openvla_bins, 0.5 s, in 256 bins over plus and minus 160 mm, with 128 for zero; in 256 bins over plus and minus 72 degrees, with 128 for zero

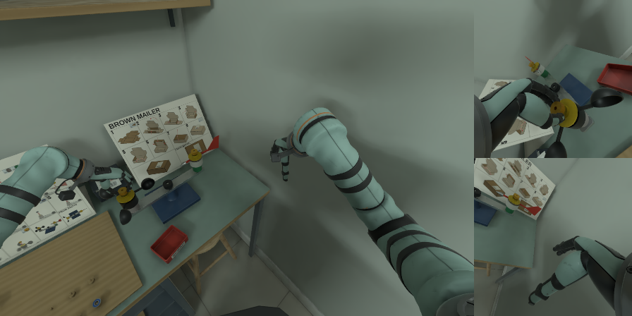R 120 19 543, -1 74 68, -18 -67 72, 81, tips 13 -10 103, 18 89 104, 3 90 105. L -370 105 613, -2 74 68, -75 43 -49, 18, tips 12 -25 104, 20 -56 105, 5 -56 105. Base. Camera 686, 1 -73 -68

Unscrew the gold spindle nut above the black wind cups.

128 128 128 128 128 128 255 128 128 128 128 128 128 128 128 128 129 128 128 129 71 75 11 128 128 128 128 128 128 128 128 128 128 128 128
